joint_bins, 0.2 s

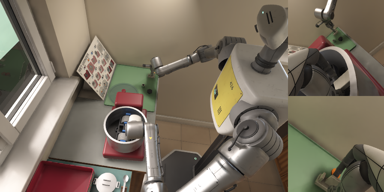R joints -3 52 -27 93 12 -83 118, 417 -613 47, 0 -1 -100, 1 -100 1, 9, tips 16 33 134, 17 68 136, 7 47 80, -11 43 71. L joints 38 40 -66 120 52 -52 -13, 475 7 176, 11 -6 -99, -1 100 -6, 8, tips 16 -33 134, 17 -67 135, 7 -48 68, -11 -47 60. Torso joints 901. Base. Camera 433 550 1101, 2 -65 -76, -99 -12 8

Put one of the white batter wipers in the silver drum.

128 128 128 128 128 128 128 21 128 128 128 128 128 128 128 128 128 128 128 128 126 124 126 129 111 121 137 0 128 128 127 128 128 128 128 128 128 128 128 128 128 128 128 128
